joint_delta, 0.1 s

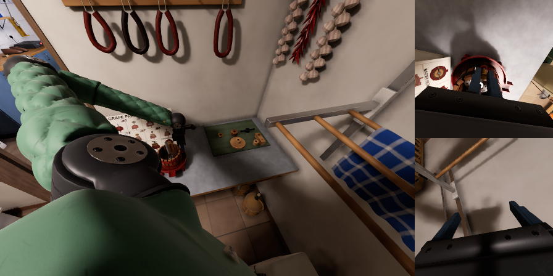R joints 58 143 -24 131 -66 68 -121, 334 -595 1638, 59 -32 -74, 67 71 23, 110. L joints 56 100 -93 129 -111 59 5, 389 572 956, 0 1 -100, -51 -86 -1, 15. Torso joints 857. Base. Head 46 46. Camera 108 59 1618, 49 50 -72, 72 -70 0

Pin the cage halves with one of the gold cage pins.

L493493495493491491506485
